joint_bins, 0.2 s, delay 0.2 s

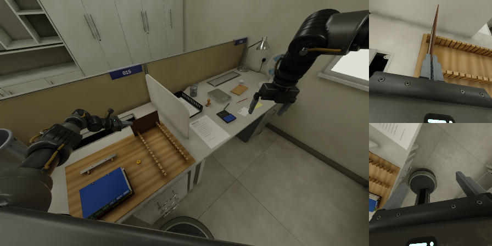R joints 125 28 -126 90 -72 31 147, 569 -285 428, 0 0 -100, 0 -100 0, 110. L joints 55 40 -39 20 -64 26 6, 671 456 154, 60 -61 -53, -72 -70 0, 3. Torso joints 830. Base. Camera 130 10 776, 69 8 -72, 12 -99 0

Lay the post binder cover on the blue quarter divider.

128 128 128 129 128 128 129 255 111 138 167 158 116 101 130 0 128 128 128 128
